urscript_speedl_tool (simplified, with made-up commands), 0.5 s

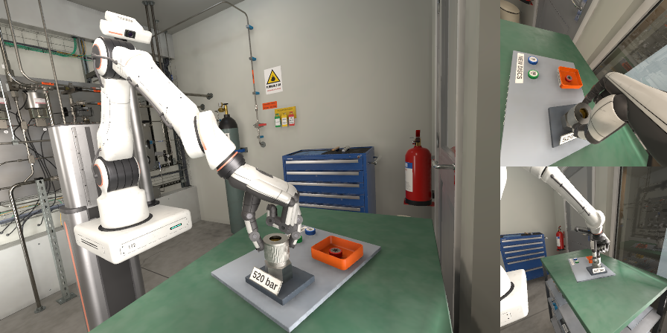R 34 253 526, 0 100 1, 100 0 2, 32, tips 21 29 176, 21 101 178, 9 64 89, -14 61 79, -31 60 72. Base. Camera 364, -1 14 99, 99 10 0

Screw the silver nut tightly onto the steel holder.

speedl(in_tool([-0.001, 0.001, 0.000, 0.00, 0.01, 0.78]), a=5)
rq_move(222)
set_thumb([0.000, 0.000, 0.000])
set_index([0.000, 0.000, 0.000])
set_middle([0.000, 0.000, 0.000])
set_ring([0.000, 0.000, 0.000])
set_little([0.000, 0.000, 0.000])
set_base([0.000, 0.000, 0.000])
